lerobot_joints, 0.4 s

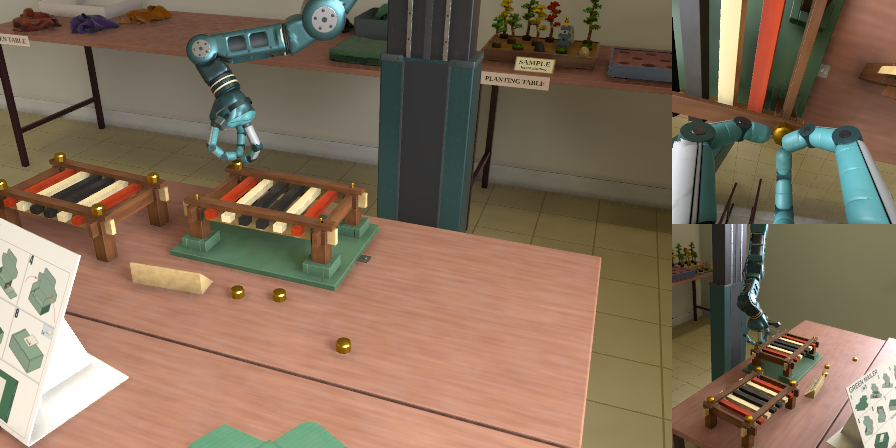R joints 64 28 54 27 -112 45, 294 -330 881, 0 0 -100, -27 -96 0, 18, tips 0 -25 135, 6 4 133, -16 9 137. Torso joints 835. Base. Camera 1512 388 1466, -82 -32 -47, -36 93 0
{"j1.pos": 63.9, "j2.pos": 27.6, "j3.pos": 54.4, "j4.pos": 27.4, "j5.pos": -111.9, "j6.pos": 45.1, "grip.pos": 12, "thumb_x.pos": 0.0, "thumb_y.pos": -25.5, "thumb_z.pos": 135.1, "index_x.pos": 6.2, "index_y.pos": 3.6, "index_z.pos": 132.7, "middle_x.pos": -16.4, "middle_y.pos": 9.5, "middle_z.pos": 137.4, "t1.pos": 834.5, "forward.pos": 0.0, "left.pos": 0.0, "turn_left.pos": 0.0}

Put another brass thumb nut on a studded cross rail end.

{"j1.pos": 65.6, "j2.pos": 24.2, "j3.pos": 61.7, "j4.pos": 33.7, "j5.pos": -109.2, "j6.pos": 58.4, "grip.pos": 22, "thumb_x.pos": 0.0, "thumb_y.pos": -25.0, "thumb_z.pos": 136.5, "index_x.pos": 21.9, "index_y.pos": 13.0, "index_z.pos": 136.2, "middle_x.pos": -23.2, "middle_y.pos": 12.8, "middle_z.pos": 136.8, "t1.pos": 834.5, "forward.pos": 0.0, "left.pos": 0.0, "turn_left.pos": 0.0}
